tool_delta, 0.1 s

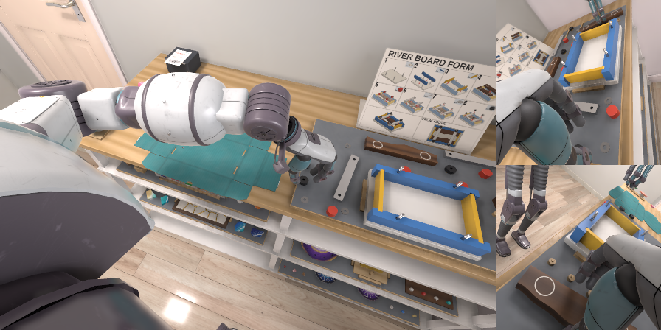R 743 619 210, 0 100 0, -99 0 17, 71, tips 21 12 154, 30 104 155, 6 103 155. L 153 528 345, 0 100 1, -98 0 -21, 33, tips 21 -32 153, 30 -85 155, 6 -85 154. Base. Camera 675, 0 81 59, 100 0 0

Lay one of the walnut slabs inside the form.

R500500514500500500491t500504500i500495500m500495500 L500500500500500500499t500500500i500500500m500500500 B500500500
